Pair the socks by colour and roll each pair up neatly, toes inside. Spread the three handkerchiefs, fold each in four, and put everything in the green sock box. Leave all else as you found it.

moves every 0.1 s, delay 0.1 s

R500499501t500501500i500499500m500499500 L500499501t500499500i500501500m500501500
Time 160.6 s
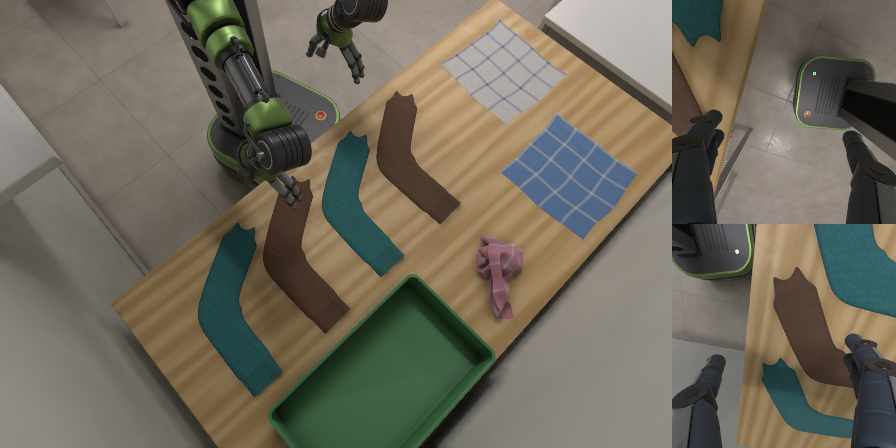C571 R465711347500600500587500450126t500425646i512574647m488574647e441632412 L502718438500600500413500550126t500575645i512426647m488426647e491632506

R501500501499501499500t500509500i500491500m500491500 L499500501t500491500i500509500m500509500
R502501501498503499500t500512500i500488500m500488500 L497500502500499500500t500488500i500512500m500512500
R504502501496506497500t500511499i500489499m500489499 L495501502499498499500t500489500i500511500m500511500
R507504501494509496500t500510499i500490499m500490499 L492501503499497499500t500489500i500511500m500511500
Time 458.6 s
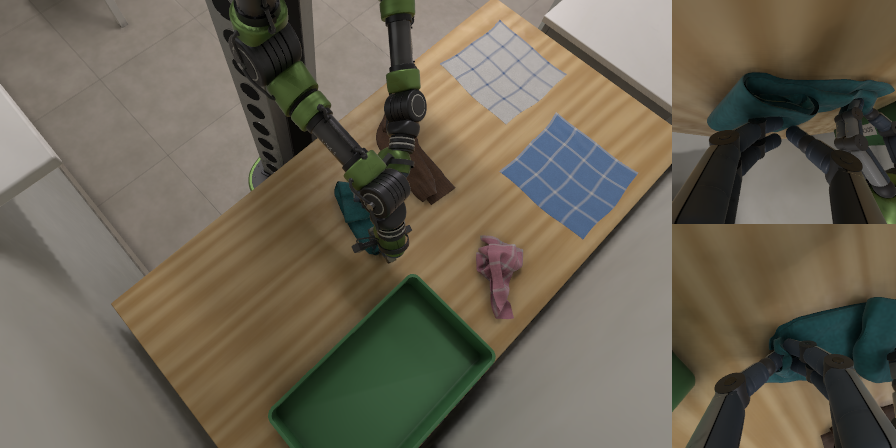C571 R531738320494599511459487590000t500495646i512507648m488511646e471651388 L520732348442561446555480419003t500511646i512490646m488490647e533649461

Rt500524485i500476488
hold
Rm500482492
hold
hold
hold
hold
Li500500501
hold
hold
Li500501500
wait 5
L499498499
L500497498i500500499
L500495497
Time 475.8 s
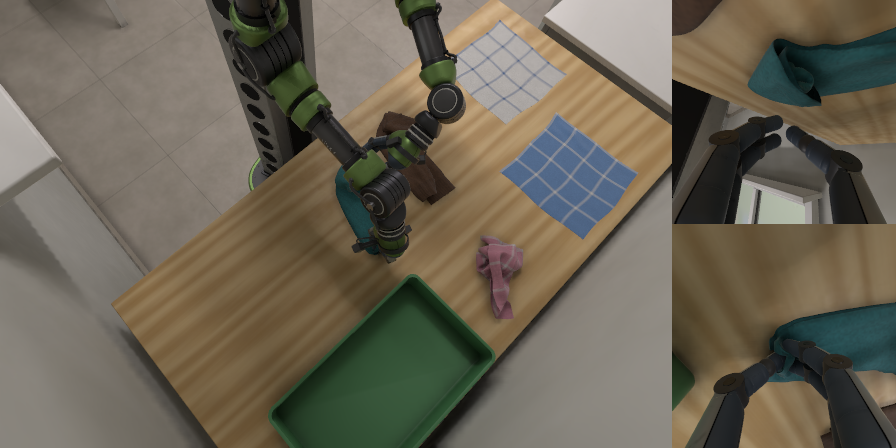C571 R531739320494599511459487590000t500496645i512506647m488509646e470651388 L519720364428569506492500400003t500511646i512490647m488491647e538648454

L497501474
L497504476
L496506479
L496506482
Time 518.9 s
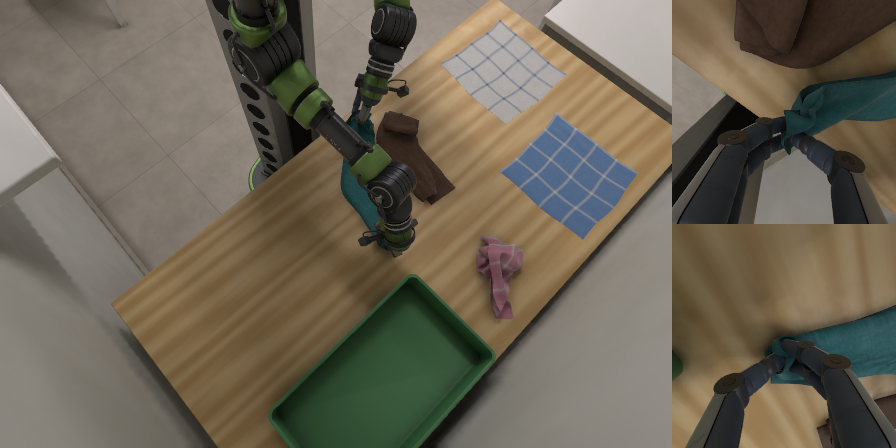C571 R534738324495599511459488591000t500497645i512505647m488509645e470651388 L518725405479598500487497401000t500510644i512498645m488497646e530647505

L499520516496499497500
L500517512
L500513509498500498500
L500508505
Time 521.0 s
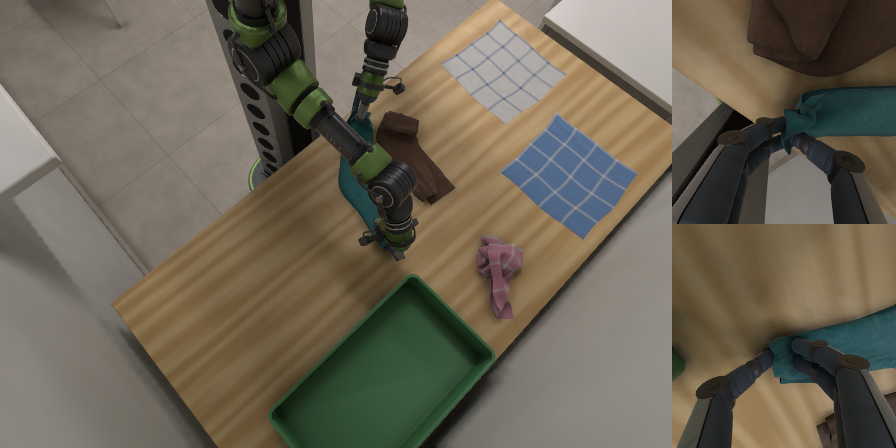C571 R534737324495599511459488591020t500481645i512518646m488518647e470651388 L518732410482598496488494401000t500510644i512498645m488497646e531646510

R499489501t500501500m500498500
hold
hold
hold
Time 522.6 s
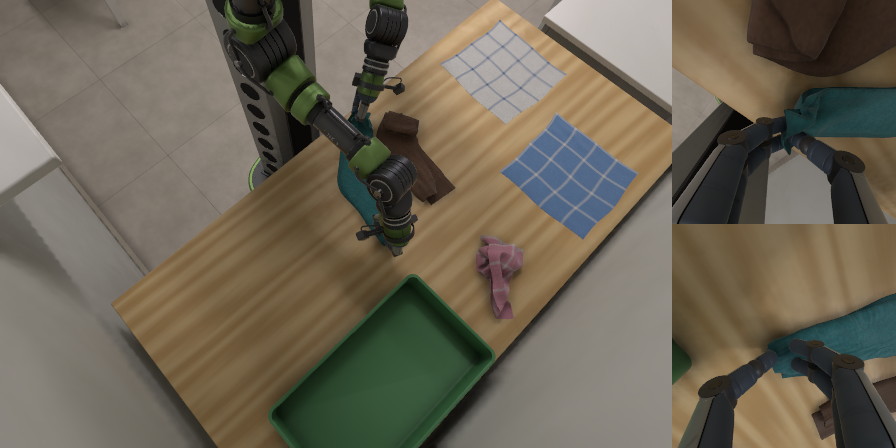C571 R532732326496599515467485593011t500485645i512513647m488513647e466650391 L518732410482598496488494401000t500510644i512498645m488497646e531646510

R482485522506519499500t500504500i500494499m500495500
R482484522506520499500t500504500i500494499m500495500
R482484522506520500500t500504500i500496500m500495500
R483485522506520500500t500504500m500496500
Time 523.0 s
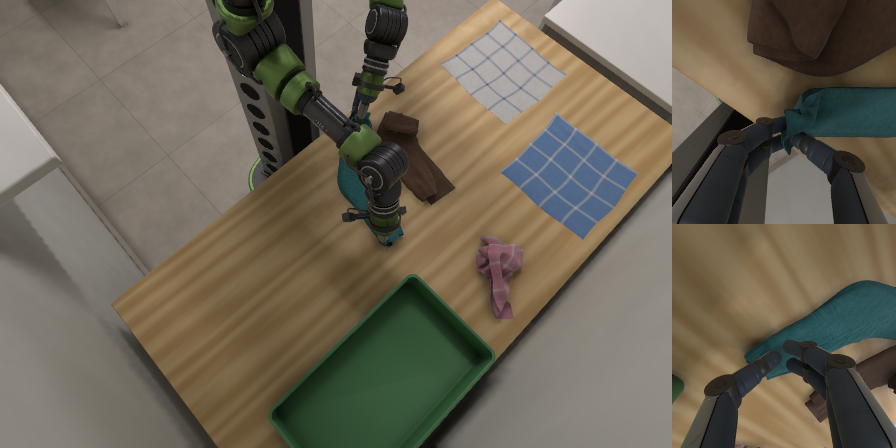C571 R527727333501598521485480597001t500489645i512507646m488508647e462649395 L518732410482598496488494401000t500510644i512498645m488497646e531646510

R483486521506521500500t500504500
R483488521506521501500t500505498i500495498m500495498
R482490520506520501500t500513493i500488494m500488494
R482494521507520502500t500521488i500482491m500482491
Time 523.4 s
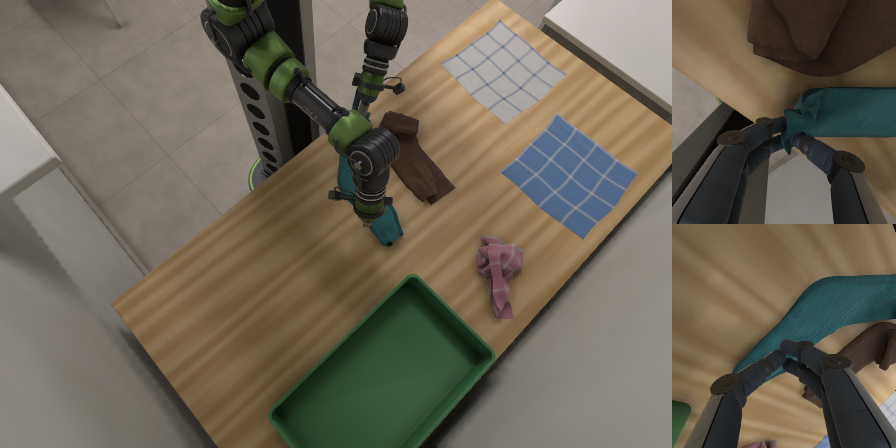C571 R521722340507596526509473596000t500494645i512504647m488504647e457648400 L518732410482598496488494401000t500510644i512498645m488497646e531646510

R481498521507520503500t500515492i500488494m500488494
R481501521507520503500t500507497i500494497m500494497
R481504520508519504500t500501500i500499500m500499500
R482505518508517504500t500498500i500501500m500501500
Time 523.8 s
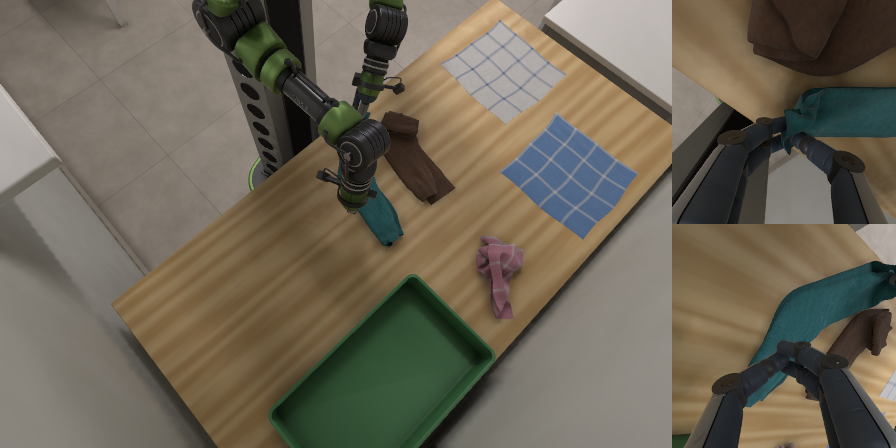C571 R515721348512594532532466589000t500497643i512501645m488501645e453646404 L518732410482598496488494401000t500510644i512498645m488497646e531646510

R488504512506512503500t500499500
hold
hold
hold
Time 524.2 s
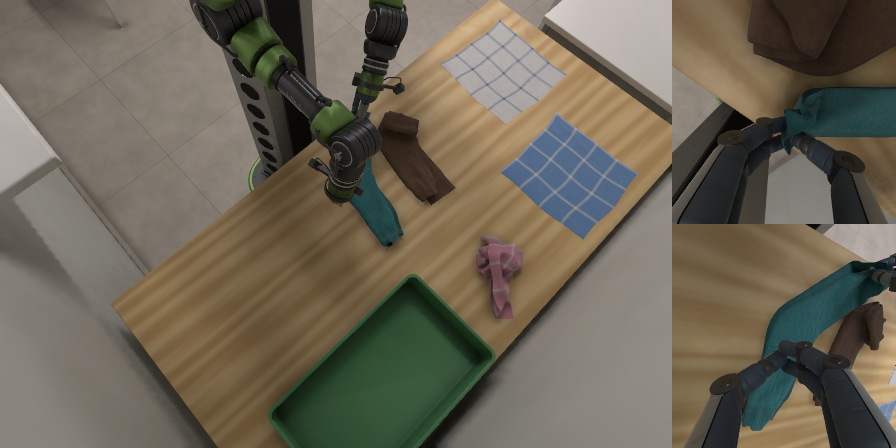C571 R511722352514592536547462580000t500495644i512503646m488503646e453645406 L518732410482598496488494401000t500510644i512498645m488497646e531646510

Rm500499500
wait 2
R503500499500499499500 L500497500500500501500
R507500497501497498500 L500494499501500501500
R513501492501494497500 L500490498503500502500
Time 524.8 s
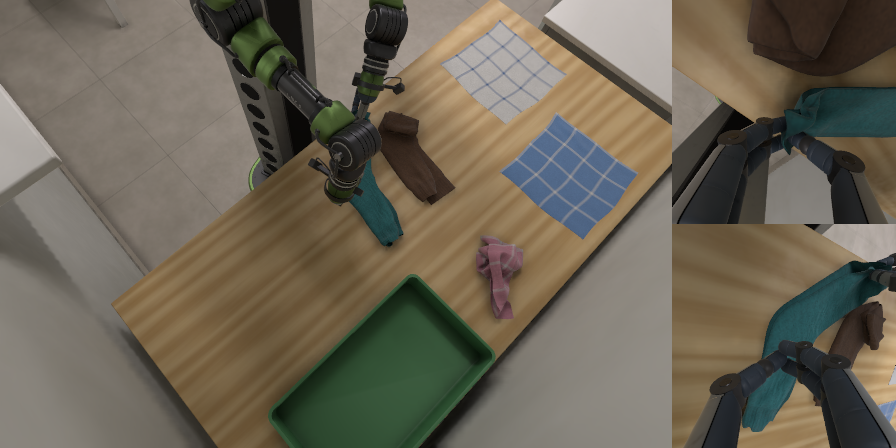C571 R511722352514592537547461580000t500494644i512503646m488503646e453646406 L518732410482598496488494401000t500510644i512498645m488497646e531646510

R517502488502492497500 L501487496504501503500
R520502485501491497500t500501500i500499500 L501486495505501504500
R522502484502491497500 L501485493505501504500
R522501483501491496500 L500485491507501504500
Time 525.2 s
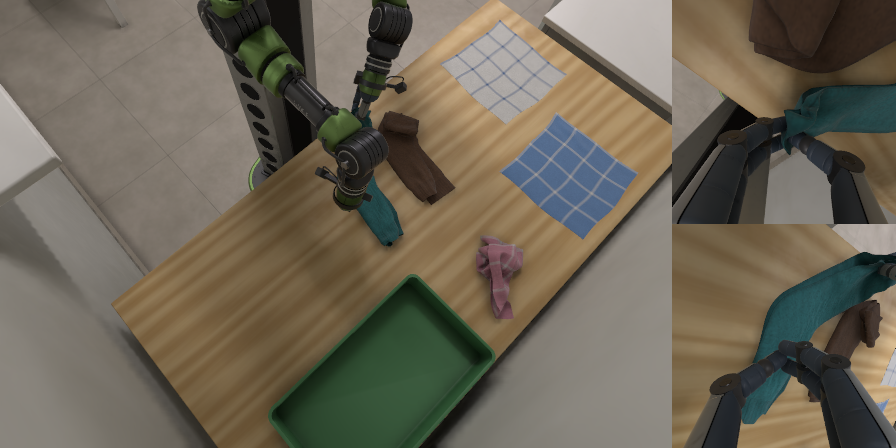C571 R517723348514591540538458583000t500495644i512503646m488503646e458648401 L518728409478598501487498401000t500510644i512498645m488497646e529647507

R521501483501491496500 L500485490508502504500
R521500483501491496500 L501486488510503504500
R520500483501491496500 L501486486510503504500
R518499485501493497500 L501488485510503504500
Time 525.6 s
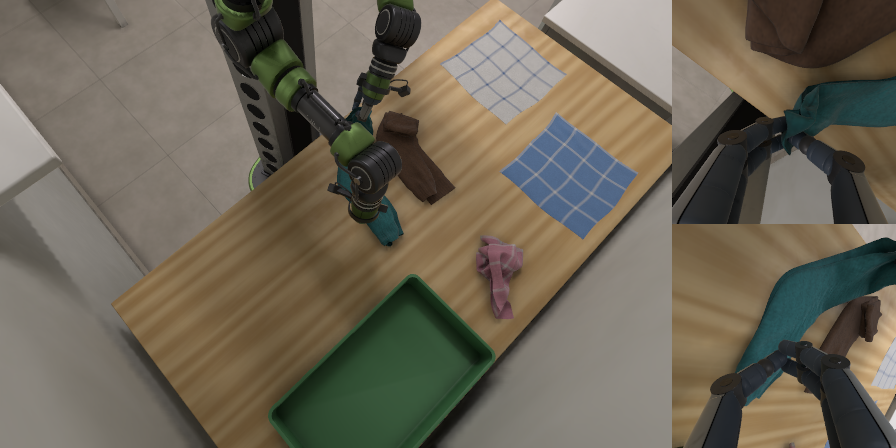C571 R525723342513589543527455585000t500495644i512503646m488503646e464650395 L518723406474596511485507401000t500510644i512498645m488497646e529649499

R513499488500494498500 L500491484510503504500
R508499494 L500494484511503504500
L500496483512503503500
L500498482513504503500
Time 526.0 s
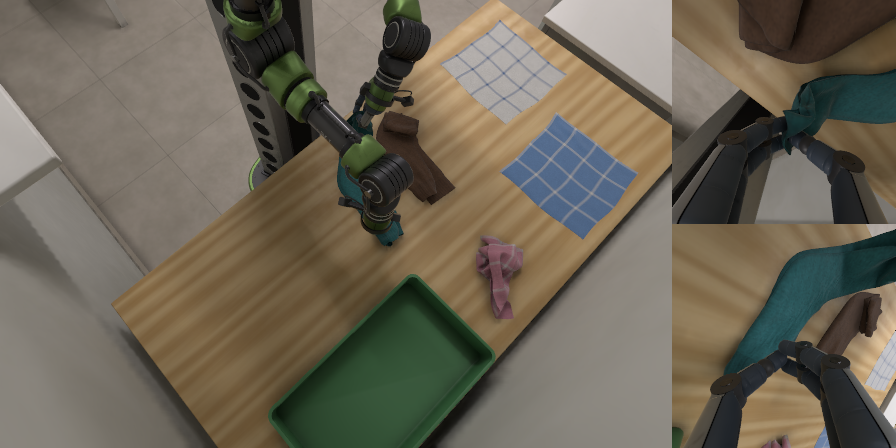C571 R529723339513589544520454587000t500495644i512503646m488503646e467650391 L519720401470593521481516403000t500510644i512498645m488497646e529650491

L500499481513504503500
L500499481512504504500
L500500482512504504500
Rm500498500 L500503483511504503500
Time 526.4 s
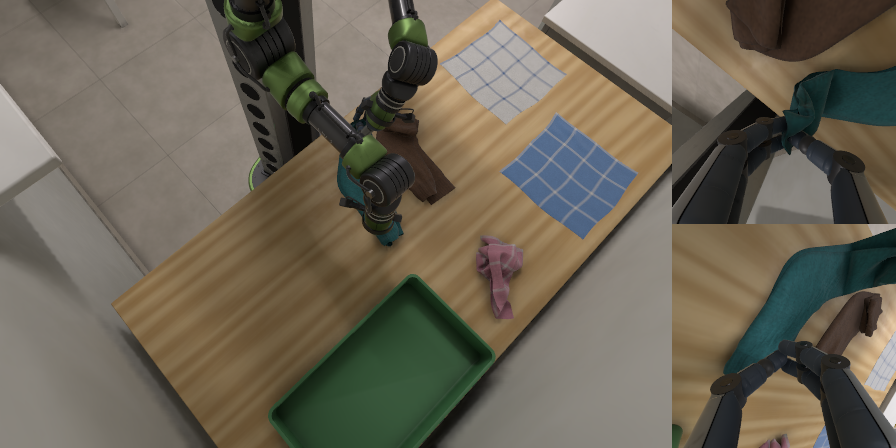C571 R529723338513589544520455587000t500495644i512503646m488503646e468650391 L519719395468587537476530408000t500510644i512498645m488497646e531651475

L500506484511504502500
R499499501 L500509485510505501500
Rm500499499 L500511485510505501500
L500513487509505500500
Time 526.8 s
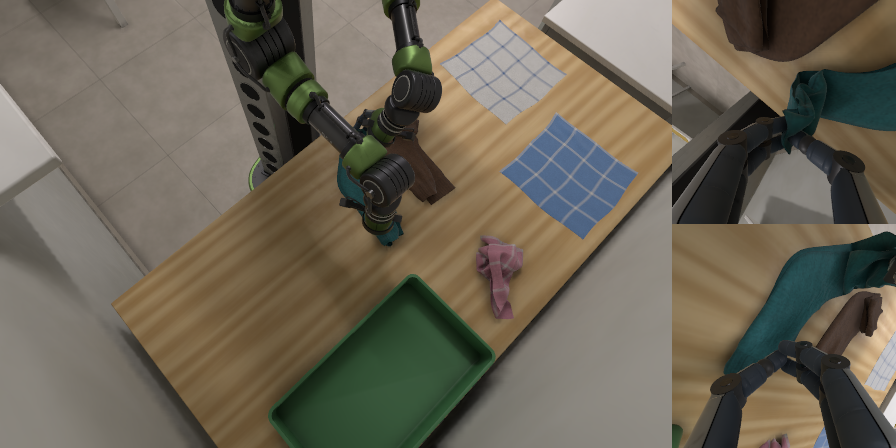C571 R529723338513589544520455587000t500495644i512503646m488502647e467650391 L519721389467580550470541414000t500510644i512498645m488497646e533649460

L500513489509504500500
L499513491508504499500
L499513493507503499500
L499511495505503499500
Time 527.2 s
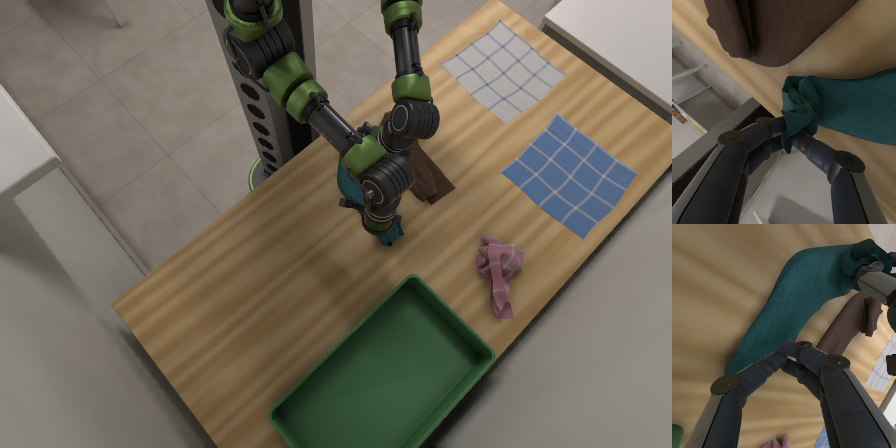C571 R529723338513589544520455587000t500495644i512503646m488503646e467650391 L519726385471573561465552422000t500510644i512498645m488497646e534644443

L500509497503502499500
L500505499
hold
L500500502500500500500
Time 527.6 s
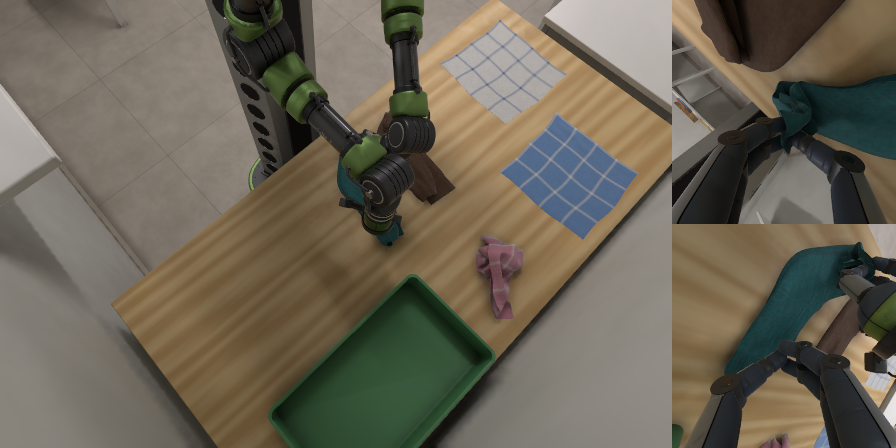C571 R529723338513589544520455587000t500495644i512503646m488503646e467650391 L519729383473571565464555425000t500510644i512498645m488497646e534642438

L500500502
hold
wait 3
R500499502 L499499502
hold
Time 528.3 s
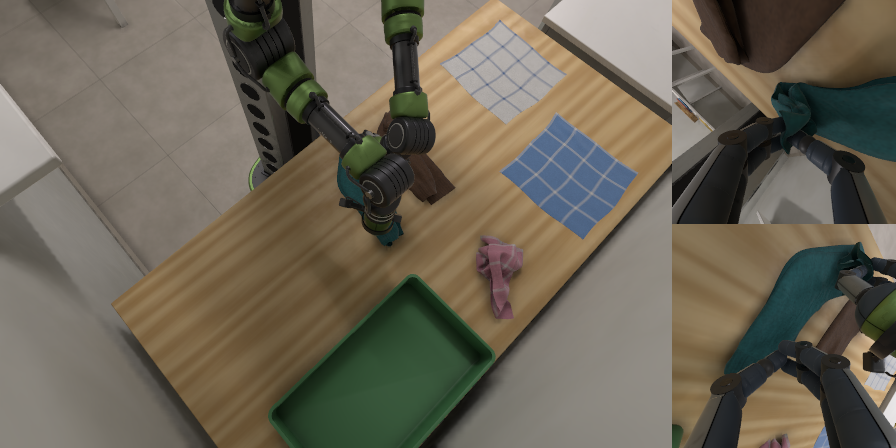C571 R529723338513589544520454587000t500495644i512503646m488503646e467650391 L519729384473571565464555425000t500510644i512498645m488497646e534642438

hold
hold
hold
L499501499497499499500t500481491i500513493m500515492
L498502498494497499500t500495497i500499498m500500497
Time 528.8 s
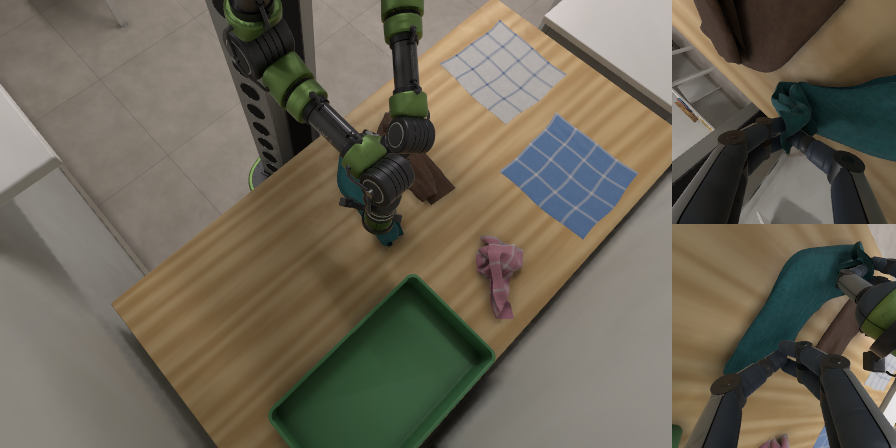C571 R529723339513589544520454587000t500495644i512503646m488503646e467650392 L519729384473571564464555424000t500510644i512498645m488497646e534642439

L497504496490495498500t500510501i500483501m500484500
L497504495486494498500t500516502i500480501m500480501
L498503495483493499500t500518502i500478501m500478501
L499502496481492499500t500510501i500488501m500488501
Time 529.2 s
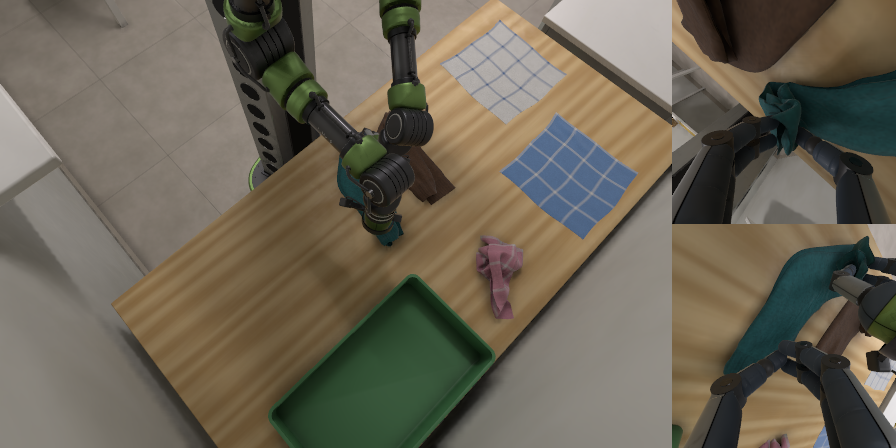C571 R529723339513589544520454587000t500495644i512503646m488503646e467650392 L518731381471580552470544415027t500523645i512480646m488479646e533646447

L500501496480492500500t500503500i500495500m500496500
L500501497480492500500
L501501496480492500500
L501501496480492499500
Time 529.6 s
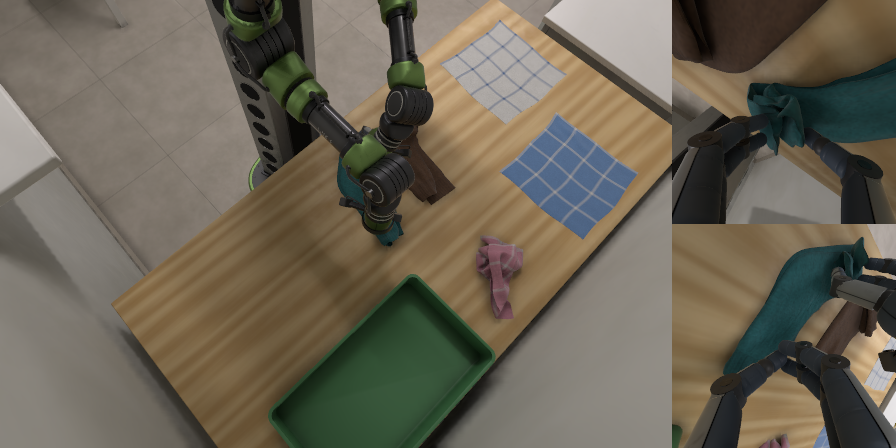C571 R529723339513589544520454587000t500495644i512503646m488503646e467650391 L518732379467589532478525406035t500527645i512475646m488474646e532649458

L501501495480492499500
L500501494480492500500
L500500494481493500500
L501500495482493501500
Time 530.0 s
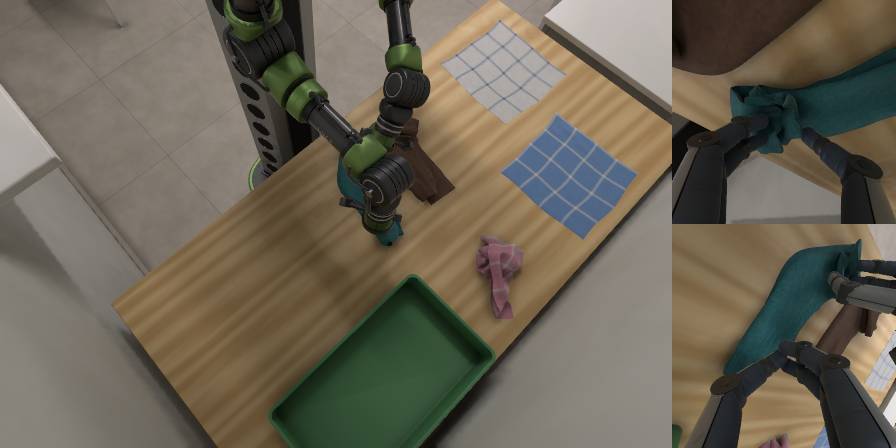C571 R529723339513589544520454587000t500495644i512503646m488503646e467650391 L518732377465594507487503401035t500527645i512475646m488475646e531651470

L501499496485494501500
L501500497488495501500
hold
L499500500496499500500
